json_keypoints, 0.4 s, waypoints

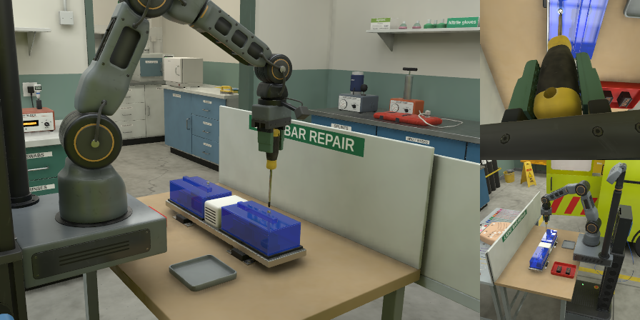R 483 -72 277, 1 0 -100, -97 -26 -1, 33. Base. Camera -241 -951 513, 57 79 -23, 81 -58 2
{"arm": {"points": [482.6, -72.1, 396.9, 508.8, -65.3, 277.0, 458.0, -78.9, 276.7]}, "base": [0.0, 0.0, 0.000]}

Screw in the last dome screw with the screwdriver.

{"arm": {"points": [482.9, -57.3, 410.3, 498.6, -46.9, 290.4, 468.5, -67.1, 290.2]}, "base": [0.2, 0.0, 0.000]}
